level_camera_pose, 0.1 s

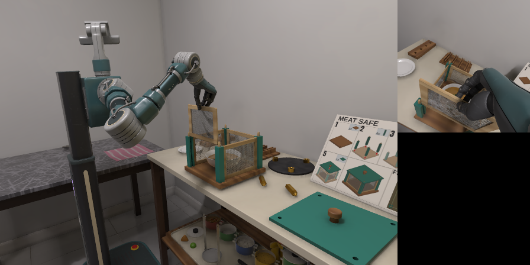R 4 149 1049, -16 95 26, 80 -3 60, 1, tips 14 37 124, 24 54 125, 4 52 126, -10 43 56, -22 42 51. Base. Camera 476, -1 24 97, 100 5 0
R501537512484595526580497560001t500500500i500500500m500500500r500500500l500500500 B500500500

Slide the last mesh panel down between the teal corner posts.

R501537512484595527579496561000t499516494i498493498m501489494
